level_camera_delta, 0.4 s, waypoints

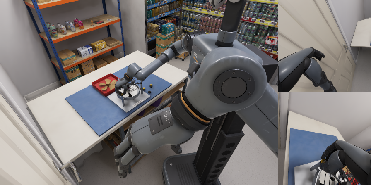R -167 795 927, 1 100 -1, -100 1 3, 10, tips 18 34 123, 25 60 124, 6 60 124, -14 42 57. L 7 331 188, 0 100 0, 99 0 12, 96, tips 17 13 122, 29 -106 123, 6 -107 125, -18 -107 121. Base. Camera 946, -3 65 76, 100 5 0

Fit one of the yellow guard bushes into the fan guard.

R500501500500497500501t500499500i500501500m500501500r500500500 L500500500 B500500500
